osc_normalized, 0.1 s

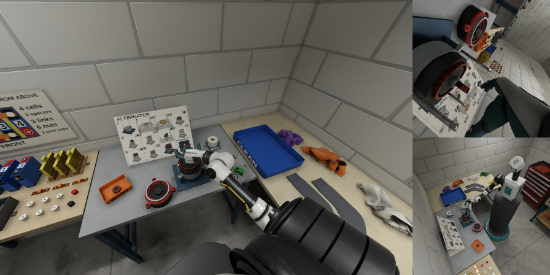R 529 -295 199, 94 -28 -17, 26 96 -13, 96, tips 15 -11 123, 24 104 125, 7 104 126, -10 40 66, -22 39 59. Base. Head -37 41. Camera 58 -53 733, 60 -45 -66, -60 -80 0

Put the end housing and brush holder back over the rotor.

[-0.013, -0.069, 0.003, 0.016, 0.049, 0.076, -0.62, 0.000, 0.016, 0.000, 0.000, -0.013, 0.001, 0.000, -0.015, 0.003, 0.000, 0.000, 0.000, 0.000, 0.000, 0.000, 0.000, 0.000, 0.000, 0.000, 0.000]
